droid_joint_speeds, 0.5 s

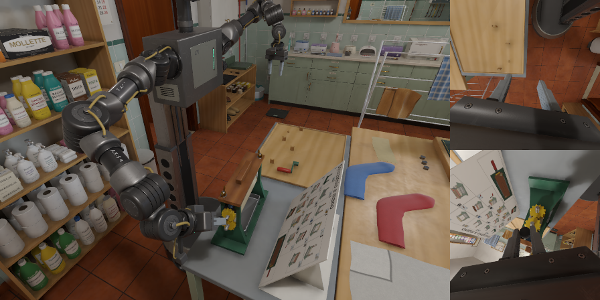R joints 64 80 -91 75 -40 51 -9, 457 -532 1045, 31 73 -61, -87 -5 -50, 21. L joints 144 61 -130 139 -78 22 -120, 349 388 1231, 0 0 -100, -98 20 0, 54. Torso joints 905. Base. Camera 694 -945 1614, -38 75 -55, 90 43 -3

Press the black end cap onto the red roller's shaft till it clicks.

[-0.19, -0.06, 0.03, 0.02, 0.22, -0.06, 0.09, 1.00, 0.00, 0.00, 0.00, 0.00, 0.00, 0.00, 0.01, 0.51, 0.000, 0.000, 0.000, 0.000]
